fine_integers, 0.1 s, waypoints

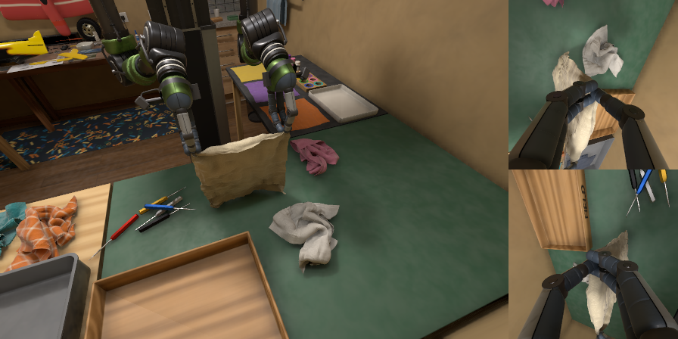R 545 -78 273, 38 0 -92, -92 0 -38, 0, tips 0 -1 143, 12 -2 146, -12 -1 146. L 547 155 273, 38 0 -92, 92 14 38, 0, tips 0 5 146, 12 -2 147, -12 -4 147. Base. Camera 986 -65 600, -68 21 -70, 32 95 -4
54527,-7776,27302,-20042,20089,-3950,0,0,-115,14274,1151,-160,14566,-1152,-150,14584,54661,15491,27266,18565,21253,3643,0,0,493,14556,1151,-206,14697,-1152,-360,14729,0,0,0

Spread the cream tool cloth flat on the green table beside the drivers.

56617,-7962,32845,-19543,19594,-4670,0,0,1887,12978,1151,-2033,13378,-1152,-2108,13375,56704,15663,32837,18078,20702,4345,0,0,-2286,12739,1152,1995,13406,-1152,1933,13444,-4,-22,0
